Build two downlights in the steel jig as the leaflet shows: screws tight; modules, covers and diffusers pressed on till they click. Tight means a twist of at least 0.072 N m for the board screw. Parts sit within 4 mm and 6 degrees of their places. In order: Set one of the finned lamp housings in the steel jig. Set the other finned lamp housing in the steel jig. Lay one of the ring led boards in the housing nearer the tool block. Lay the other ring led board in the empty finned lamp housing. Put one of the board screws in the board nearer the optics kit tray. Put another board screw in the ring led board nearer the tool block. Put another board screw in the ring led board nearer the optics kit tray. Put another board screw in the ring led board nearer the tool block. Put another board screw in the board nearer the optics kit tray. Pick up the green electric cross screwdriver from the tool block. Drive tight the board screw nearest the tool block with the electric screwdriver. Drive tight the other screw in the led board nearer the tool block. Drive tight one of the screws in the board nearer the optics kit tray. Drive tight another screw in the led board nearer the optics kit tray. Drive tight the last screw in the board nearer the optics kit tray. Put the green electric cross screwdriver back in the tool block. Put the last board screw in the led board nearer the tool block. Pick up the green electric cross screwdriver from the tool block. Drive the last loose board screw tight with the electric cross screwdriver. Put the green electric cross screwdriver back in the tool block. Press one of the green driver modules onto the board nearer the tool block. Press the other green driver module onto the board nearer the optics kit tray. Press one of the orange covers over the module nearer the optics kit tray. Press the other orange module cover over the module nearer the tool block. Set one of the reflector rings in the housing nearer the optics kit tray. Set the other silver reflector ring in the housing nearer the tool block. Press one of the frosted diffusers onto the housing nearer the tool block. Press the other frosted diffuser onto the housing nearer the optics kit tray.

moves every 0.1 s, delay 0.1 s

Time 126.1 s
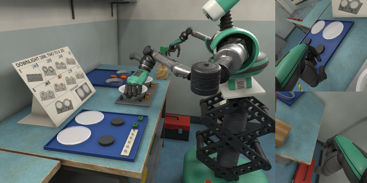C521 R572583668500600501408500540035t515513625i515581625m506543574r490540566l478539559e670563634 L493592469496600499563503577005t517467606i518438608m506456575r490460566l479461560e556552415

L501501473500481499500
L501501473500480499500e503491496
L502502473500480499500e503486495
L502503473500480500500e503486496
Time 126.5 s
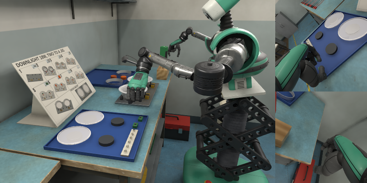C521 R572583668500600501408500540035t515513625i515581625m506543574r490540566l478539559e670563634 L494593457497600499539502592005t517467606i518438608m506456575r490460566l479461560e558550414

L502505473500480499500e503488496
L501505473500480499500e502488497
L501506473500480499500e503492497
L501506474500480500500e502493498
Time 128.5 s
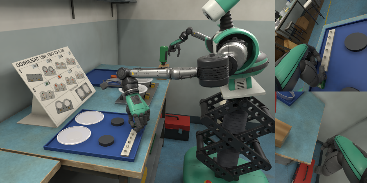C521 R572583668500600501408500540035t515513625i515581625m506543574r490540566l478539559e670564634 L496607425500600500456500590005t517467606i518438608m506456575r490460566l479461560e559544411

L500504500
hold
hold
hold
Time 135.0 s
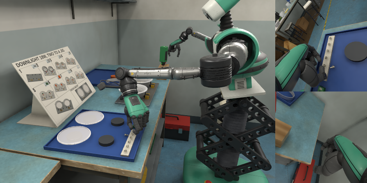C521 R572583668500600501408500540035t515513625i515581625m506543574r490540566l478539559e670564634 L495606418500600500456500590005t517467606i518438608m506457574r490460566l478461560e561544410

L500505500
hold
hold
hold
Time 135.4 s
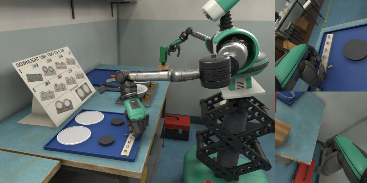C521 R572583668500600501408500540035t515513625i515581625m506543574r490540566l478539559e670564634 L495608418500600500456500590005t517467606i518438608m506457574r490460566l478461560e561544410

Lt500495500i501505500
hold
Li500505500
Li500505500
Li500505500
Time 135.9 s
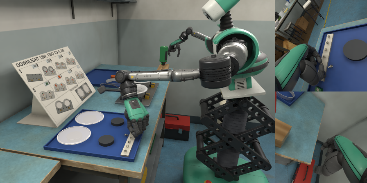C521 R572583668500600501408500540035t515513625i515581625m506543574r490540566l478539559e670564634 L495608418500600500456500590000t517463606i518443608m506457574r490460566l478461560e561544410

Lt500503499i500501499
Lt501500498i501502497m500500499r500500498l501500499
Lt501498497i501502497m500500497r500500497l501500497
Lt501496499i501504499
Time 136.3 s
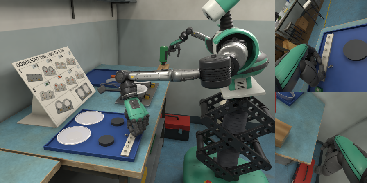C521 R572583668500600501408500540035t515513625i515581625m506543574r490540566l478539559e670564634 L495608418500600500456500590000t517464606i519445607m506457574r490460566l478461560e561544410

Lm500500497r500500497
Lt500497499i500504499m500500497r500500497l501500497
Lm500500497
Lm500500497r500500497
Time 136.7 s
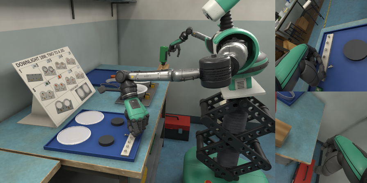C521 R572583668500600501408500540035t515513625i515581625m506543574r490540566l478539559e670564634 L495608418500600500456500590000t518464606i519445608m506456569r490460562l479461556e561544410

Lm500500497l500499498
hold
L500499500m500499498r500499498
hold
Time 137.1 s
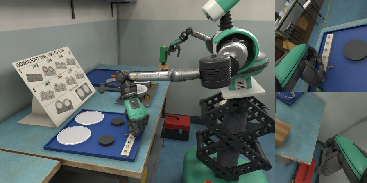C521 R572583668500600501408500540035t515513625i515581625m506543574r490540566l478539559e670564634 L495608418500600500456500590000t518464606i519446608m507456566r490460559l479460553e561544410

L500498500t500496499i501504498m500499498r500499499l500499499
L501498500
L501498500r499499499
hold
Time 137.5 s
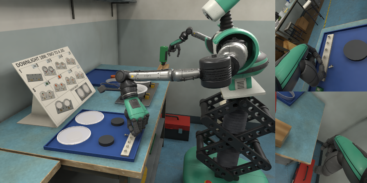C521 R572583668500600501408500540035t515513625i515581625m506543574r490540566l478539559e670564634 L495607418500600500457500590000t518464607i519446608m507455564r490459558l479459552e561544410

L500499500
hold
hold
L500499500
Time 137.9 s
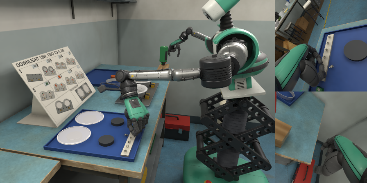C521 R572583668500600501408500540035t515513625i515581625m506543574r490540566l478539559e670564634 L495607418500600500456500590000t518464607i519446608m507455564r490459558l478459552e561544410

L500498500
hold
L500498500
L500498500
L500497500
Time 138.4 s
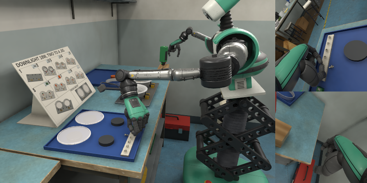C521 R572583668500600501408500540035t515513625i515581625m506543574r490540566l478539559e670564634 L495607418500600500457500590000t518464607i519446608m507455564r490459558l478459552e561544410

L500497500
L500496500
hold
hold
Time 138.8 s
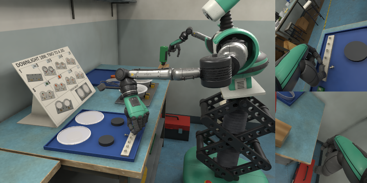C521 R572583668500600501408500540035t515513625i515581625m506543574r490540566l478539559e670564634 L495605418500600500456500590000t518464607i519446608m507455564r490459558l478459552e561544410

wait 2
L500499500
hold
L500498500
L501498500
L500497501
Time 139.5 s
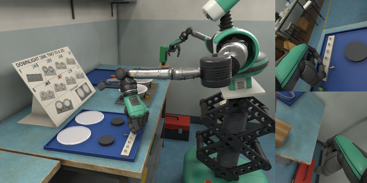C521 R572583668500600501408500540035t515513625i515581625m506543574r490540566l478539559e670564634 L495605418500600500456500590000t518464607i519446608m507455564r490459558l478459552e561544410

L500496501
L500495501
L500495502
L500494504500501500500
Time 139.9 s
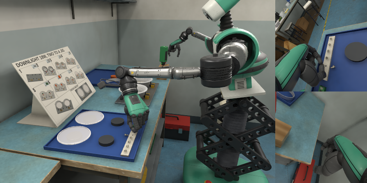C521 R572583668500600501408500540035t515513625i515581625m506543574r490540566l478539559e670564634 L495604418500600500457500590000t518464607i519446608m507455564r490459558l478459552e561544410

L499494508500502500500
L499495511500502500500
L499495515500503501500
L498494519500504501500
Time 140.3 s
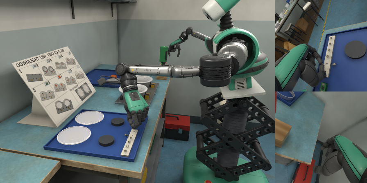C521 R572583668500600501408500540035t515513625i515581625m506543574r490540566l478539559e670564634 L494601421500600500458500591000t518464607i519446608m507455564r490459558l478459552e560543411

L497492525500505501500e491495506
L497490532500506500500e489490508
L496487541500508501500e483487513
L495486548500510501500e480485517
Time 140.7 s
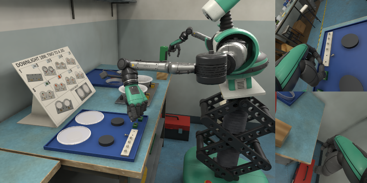C521 R572583668500600501408500540035t515513625i515581625m506543574r490540566l478539559e670564634 L493598432499600500465500594000t518464607i519446608m507455564r490459558l478459552e557541413

L495486551500511501500e479484520
L494487553500511501500e478486523
L495489554500511501500e477489526
L495493555500511501500e477485530
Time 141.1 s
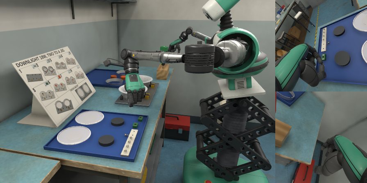C521 R572582668500600501408500540035t515513625i515581625m506543574r490540566l478539559e670563634 L491592453497600500480500598000t518464607i519446608m507455564r490459558l478459552e548535421

L494494555501511502500e479478533
L494496555501511502500e480475538
L495500554500511501500e482483538
L494502554500511501500e483492539
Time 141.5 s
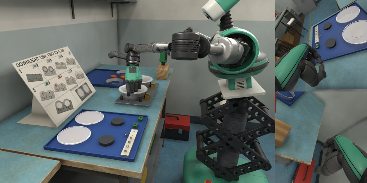C521 R572583668500600501408500540035t515513625i515581625m506543574r490540566l478539559e670563634 L488590476495600500495500600000t518464607i519446608m507455564r490459558l478459552e539527435

L494505554500511501500t500495497r500499500e484501539
L494506554501511502500e486503540
L495509552501511502500e489504539
L495511547501510502500e491506538
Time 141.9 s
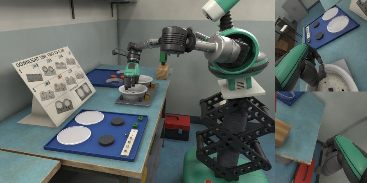C521 R572583668500600501408500540035t515513625i515581625m506543574r490540566l478539559e670564634 L486592499493600500511500599000t518464607i519446608m507455564r490458558l478459552e532526452

L497517534500507501500e494509529
L499520519500504501500e496510518
L499513507
hold
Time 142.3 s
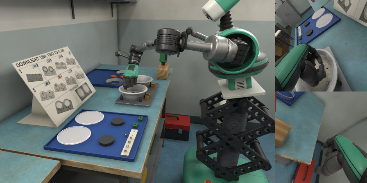C521 R572583668500600501408500540035t515513625i515581625m506543574r490540566l478539559e670564634 L484598514492600501522501598000t518464606i519446608m507455564r490458558l478459552e529529465

L500500500
hold
hold
hold
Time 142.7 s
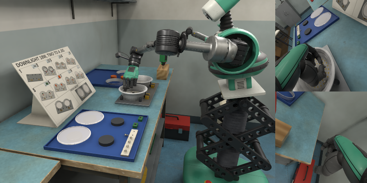C521 R572583668500600501408500540035t515513625i515581625m506543574r490540566l478539559e670564634 L484600514491600501522501598000t518464606i519446608m507455564r490458558l478459552e529530465

L501502498
L502505498
L502506498
L501505499
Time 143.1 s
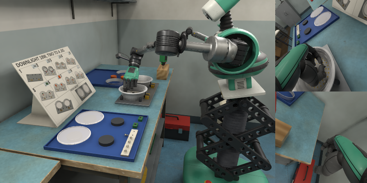C521 R572583668500600501408500540035t515513625i515581625m506543574r490540566l478539559e670564634 L485601514491600501522501598000t518464606i519446608m507455564r490458558l478459552e529530465

L501503499
L501502500
L500502500
L500502500
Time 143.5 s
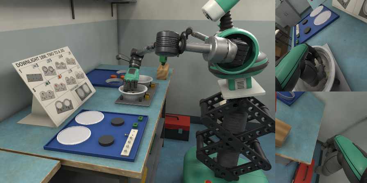C521 R572583668500600501408500540035t515513625i515581625m506543574r490540566l478539559e670564634 L485603514491600501522501598000t518464606i519446608m507455564r490458558l478459552e529531465

L500502500
hold
L500501500
hold
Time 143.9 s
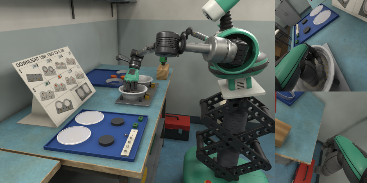C521 R572583668500600501408500540035t515513625i515581625m506543574r490540566l478539559e670564634 L485603514491600501522501598000t518464606i519446608m507455564r490458558l478459552e529531465

hold
hold
L500500500
L499501500
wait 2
